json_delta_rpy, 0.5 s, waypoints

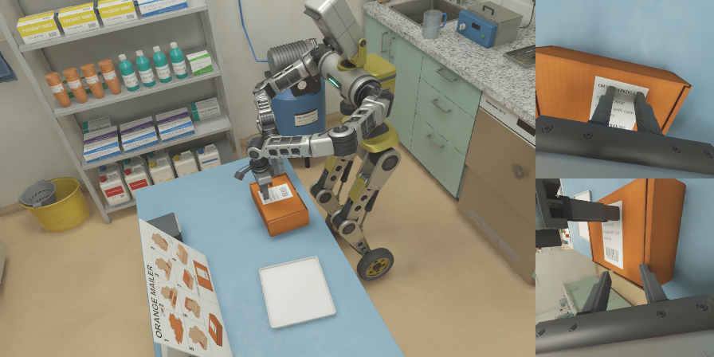R 438 160 105, 16 78 -60, 18 -62 -76, 43. L 529 232 86, 0 0 -100, -6 -100 0, 30. Base. Camera 824 1340 1165, -21 -72 -66, -92 37 -11

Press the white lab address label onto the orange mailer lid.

{"right": {"position": {"x": -2.0, "y": -2.9, "z": 15.0}, "rotation": {"roll": -1.1, "pitch": 0.8, "yaw": -0.2}, "grip": 0.40}, "left": {"position": {"x": 0.7, "y": 6.2, "z": 24.2}, "rotation": {"roll": 0.0, "pitch": -0.1, "yaw": 0.0}}}
